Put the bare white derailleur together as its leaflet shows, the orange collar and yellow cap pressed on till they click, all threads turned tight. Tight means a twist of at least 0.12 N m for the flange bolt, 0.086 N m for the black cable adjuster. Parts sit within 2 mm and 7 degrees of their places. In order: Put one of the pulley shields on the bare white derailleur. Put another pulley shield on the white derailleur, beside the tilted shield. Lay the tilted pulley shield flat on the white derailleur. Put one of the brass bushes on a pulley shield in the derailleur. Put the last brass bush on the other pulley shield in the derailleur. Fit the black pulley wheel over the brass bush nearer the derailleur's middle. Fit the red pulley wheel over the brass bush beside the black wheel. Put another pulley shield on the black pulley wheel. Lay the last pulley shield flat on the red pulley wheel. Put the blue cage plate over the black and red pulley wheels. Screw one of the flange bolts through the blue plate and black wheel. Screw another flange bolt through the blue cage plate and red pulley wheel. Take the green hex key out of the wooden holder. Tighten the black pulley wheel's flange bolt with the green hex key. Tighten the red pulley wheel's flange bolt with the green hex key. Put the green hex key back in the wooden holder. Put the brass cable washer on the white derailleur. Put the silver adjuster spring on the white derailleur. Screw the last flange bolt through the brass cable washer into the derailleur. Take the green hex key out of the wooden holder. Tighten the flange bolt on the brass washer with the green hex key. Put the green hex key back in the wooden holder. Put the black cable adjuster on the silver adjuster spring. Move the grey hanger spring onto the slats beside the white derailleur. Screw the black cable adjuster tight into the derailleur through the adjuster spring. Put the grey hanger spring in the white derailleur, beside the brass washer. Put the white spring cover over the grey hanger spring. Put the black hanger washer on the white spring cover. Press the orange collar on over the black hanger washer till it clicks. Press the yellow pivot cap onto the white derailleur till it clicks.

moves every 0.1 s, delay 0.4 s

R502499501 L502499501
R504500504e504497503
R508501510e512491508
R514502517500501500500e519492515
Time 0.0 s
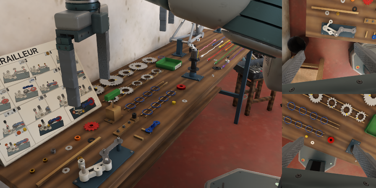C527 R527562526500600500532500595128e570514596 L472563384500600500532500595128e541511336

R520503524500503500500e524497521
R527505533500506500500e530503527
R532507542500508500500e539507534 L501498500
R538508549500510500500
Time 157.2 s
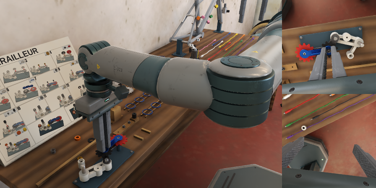C527 R651578624500600500593500537128e728548623 L473618401500600499444500417012e539545348

L500499500500434500500
L500499500500432500500
L501499499500431500500
L501499499500431500500
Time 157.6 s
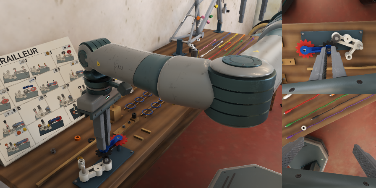C527 R652578624500600500593500537128e728548623 L473616402500600500469500405012e539545347

L501499499500431501500
L501499500500431501500
L501499500500431501500
L501499500500431500500
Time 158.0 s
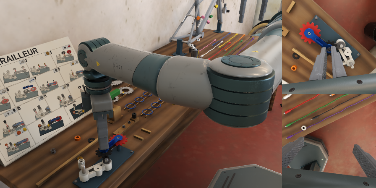C527 R651578624500600500593500537128e728548623 L473616402500600500544500410012e539545348

L501499500500431500500
L501499500501431500500
L501499500501431500500
L501499499500431500500
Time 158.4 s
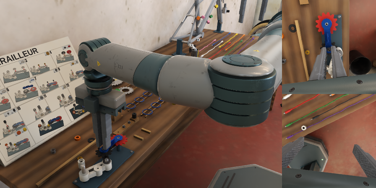C527 R652578624500600500593500537128e728548623 L473616402499600500595500468012e539544347

L501499499500431500500
L500499500500431500500
L500499500500431500500
L501499500500431500500
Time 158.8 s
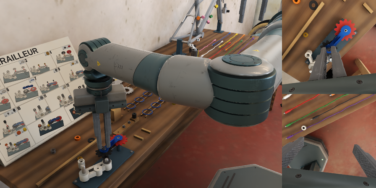C527 R652578624500600500593500537128e728548623 L473616402500600500590500544012e539544347

L501499500500431500500
L501499499500431500500
L501499499500431501500
L501499499500431501500
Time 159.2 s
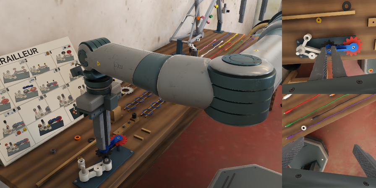C527 R652578624500600500593500537128e728548623 L473616402500600500532500595012e539544348

L501499500501431501500
L501499500501431500500
L501499500501431500500
L501499500500431500500
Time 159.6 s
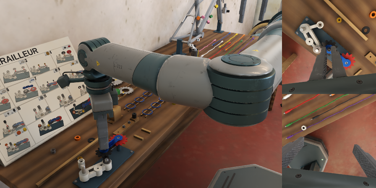C527 R652578624500600500593500537128e728548623 L473616402500600499456501590012e539544348

L501500500500435500500
L501504500500453500500
L501507499
hold
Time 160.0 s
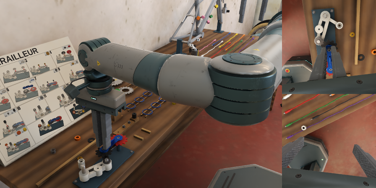C527 R652578624500600500593500537128e728548623 L473616402500600500409500541012e539544347

L500503500
hold
L501500500500500501488
hold
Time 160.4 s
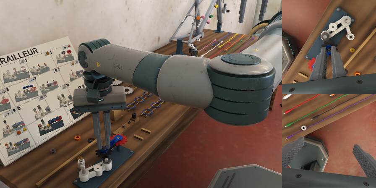C527 R652578624500600500593500537128e728548623 L473617402500600500401500483012e539544348

L501499499
L501499499500500500500
L501499499500503500500
L501499499500522500500
